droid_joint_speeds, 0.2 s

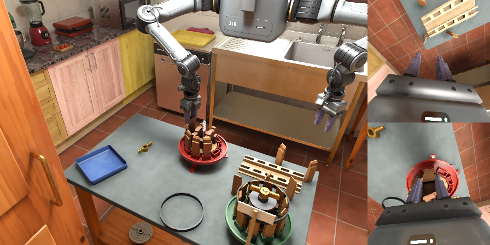R joints 84 27 -118 105 -61 -13 93, 392 -131 982, 0 0 -100, -95 30 1, 33. L joints 110 84 -126 124 -76 -7 -88, 326 424 1101, 0 0 -100, -58 -81 0, 40. Torso joints 776. Base. Camera 1360 367 1731, -72 -40 -58, -48 87 0

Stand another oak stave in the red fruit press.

[-0.05, -0.02, -0.02, -0.06, 0.04, -0.02, -0.04, 1.00, 0.00, 0.00, 0.00, 0.00, 0.00, 0.00, 0.00, 0.58, 0.000, 0.000, 0.000, 0.00]
